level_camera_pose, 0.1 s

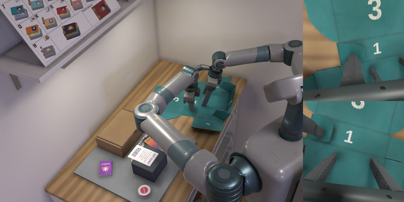R 187 1144 1306, -25 97 5, 19 0 98, 91. L 109 1137 1222, 5 99 16, 30 -17 94, 0. Base. Camera 1161, -6 66 75, 100 9 0
R547786577475597505519500598091 L527784556505599516530483594000 B500500500

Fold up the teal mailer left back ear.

R547790576475597505519500598092 L527786556505599516530483594000
